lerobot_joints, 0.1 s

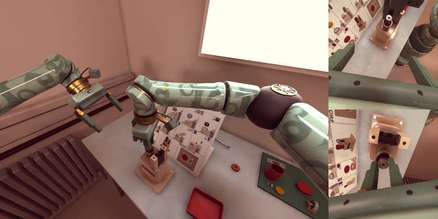R joints 104 1 -92 84 -119 107 -28, 454 66 182, 0 0 -100, -97 23 0, 21. L joints 94 52 -74 86 159 -108 -36, 505 209 261, -19 -62 -76, -96 29 0, 110. Torso joints 294. Base. Camera 171 3 545, 81 3 -59, 3 -100 0
{"right_j1.pos": 103.7, "right_j2.pos": 0.6, "right_j3.pos": -92.3, "right_j4.pos": 83.5, "right_j5.pos": -119.4, "right_j6.pos": 107.1, "right_j7.pos": -28.0, "right_grip.pos": 19, "left_j1.pos": 94.2, "left_j2.pos": 51.7, "left_j3.pos": -74.2, "left_j4.pos": 85.8, "left_j5.pos": 159.1, "left_j6.pos": -107.7, "left_j7.pos": -35.7, "left_grip.pos": 100, "t1.pos": 293.9, "forward.pos": 0.0, "left.pos": 0.0, "turn_left.pos": 0.0}

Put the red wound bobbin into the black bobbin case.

{"right_j1.pos": 103.6, "right_j2.pos": 0.4, "right_j3.pos": -92.3, "right_j4.pos": 83.4, "right_j5.pos": -119.5, "right_j6.pos": 107.1, "right_j7.pos": -27.8, "right_grip.pos": 15, "left_j1.pos": 94.2, "left_j2.pos": 51.7, "left_j3.pos": -74.2, "left_j4.pos": 85.8, "left_j5.pos": 159.1, "left_j6.pos": -107.7, "left_j7.pos": -35.7, "left_grip.pos": 100, "t1.pos": 293.9, "forward.pos": 0.0, "left.pos": 0.0, "turn_left.pos": 0.0}
